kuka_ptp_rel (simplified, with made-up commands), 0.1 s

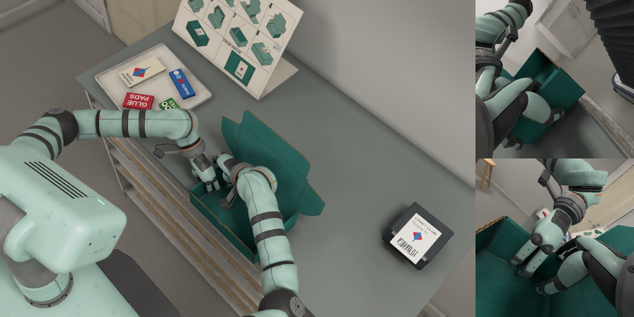R joints 60 15 -54 73 84 -50 -12, 503 129 54, 7 26 -96, 23 94 27, 42, tips 13 2 105, 13 76 105, 5 37 60. L joints 42 47 -43 93 111 -75 -35, 453 137 21, 1 -7 -100, 1 100 -7, 4, tips 13 -32 103, 18 -48 105, 3 -48 102. Torso joints 251. Base. Camera 77 -314 1110, 39 36 -85, 72 -69 4

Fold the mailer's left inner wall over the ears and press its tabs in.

R: PTP_REL {A1 -0.13, A2 -0.04, A3 -0.03, A4 -0.07, A5 -0.05, A6 0.12, A7 -0.16}
R: GRIP(41.1)
L: GRIP(0.0)
L: SET_thumb({thumb_x 0.3, thumb_y 1.5, thumb_z 1.0})
L: SET_index({index_x 0.3, index_y -1.1, index_z 0.5})
L: SET_middle({middle_x -0.1, middle_y -1.5, middle_z 1.1})
